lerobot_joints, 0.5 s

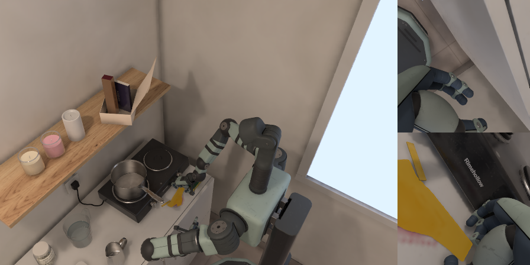R joints 85 24 43 96 19 39 -40, 493 -120 805, -1 -1 -100, 98 18 -1, 30, tips 13 10 91, 13 69 91, 5 37 62, -8 34 55. L joints 64 30 38 107 -25 21 57, 319 -7 808, 33 -94 -8, 3 -8 100, 29, tips 13 -18 105, 20 -60 105, 5 -60 105, -9 -34 55. Torso joints 831. Camera -160 812 2466, 36 -59 -73, -84 -55 4
{"right_j1.pos": 85.1, "right_j2.pos": 23.8, "right_j3.pos": 42.7, "right_j4.pos": 95.7, "right_j5.pos": 18.5, "right_j6.pos": 39.2, "right_j7.pos": -40.4, "right_grip.pos": 37, "right_thumb_x.pos": 13.1, "right_thumb_y.pos": 10.3, "right_thumb_z.pos": 90.6, "right_index_x.pos": 13.0, "right_index_y.pos": 68.7, "right_index_z.pos": 91.2, "right_middle_x.pos": 5.1, "right_middle_y.pos": 36.7, "right_middle_z.pos": 62.4, "right_ring_x.pos": -8.3, "right_ring_y.pos": 33.8, "right_ring_z.pos": 55.3, "left_j1.pos": 63.6, "left_j2.pos": 30.3, "left_j3.pos": 37.8, "left_j4.pos": 107.3, "left_j5.pos": -24.6, "left_j6.pos": 20.9, "left_j7.pos": 57.0, "left_grip.pos": 36, "left_thumb_x.pos": 12.6, "left_thumb_y.pos": -18.3, "left_thumb_z.pos": 104.6, "left_index_x.pos": 19.7, "left_index_y.pos": -60.3, "left_index_z.pos": 105.2, "left_middle_x.pos": 5.5, "left_middle_y.pos": -60.3, "left_middle_z.pos": 105.3, "left_ring_x.pos": -8.6, "left_ring_y.pos": -34.0, "left_ring_z.pos": 55.4, "t1.pos": 831.4}

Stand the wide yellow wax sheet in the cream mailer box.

{"right_j1.pos": 83.5, "right_j2.pos": 22.9, "right_j3.pos": 42.0, "right_j4.pos": 93.2, "right_j5.pos": 16.6, "right_j6.pos": 38.7, "right_j7.pos": -41.3, "right_grip.pos": 37, "right_thumb_x.pos": 12.9, "right_thumb_y.pos": 11.7, "right_thumb_z.pos": 90.4, "right_index_x.pos": 13.0, "right_index_y.pos": 67.2, "right_index_z.pos": 91.5, "right_middle_x.pos": 5.2, "right_middle_y.pos": 36.7, "right_middle_z.pos": 62.7, "right_ring_x.pos": -8.2, "right_ring_y.pos": 33.8, "right_ring_z.pos": 55.6, "left_j1.pos": 63.7, "left_j2.pos": 30.2, "left_j3.pos": 37.9, "left_j4.pos": 107.1, "left_j5.pos": -24.4, "left_j6.pos": 20.8, "left_j7.pos": 57.2, "left_grip.pos": 37, "left_thumb_x.pos": 12.7, "left_thumb_y.pos": -18.1, "left_thumb_z.pos": 104.6, "left_index_x.pos": 19.8, "left_index_y.pos": -60.2, "left_index_z.pos": 105.3, "left_middle_x.pos": 5.5, "left_middle_y.pos": -60.4, "left_middle_z.pos": 105.3, "left_ring_x.pos": -8.6, "left_ring_y.pos": -34.0, "left_ring_z.pos": 54.7, "t1.pos": 831.2}
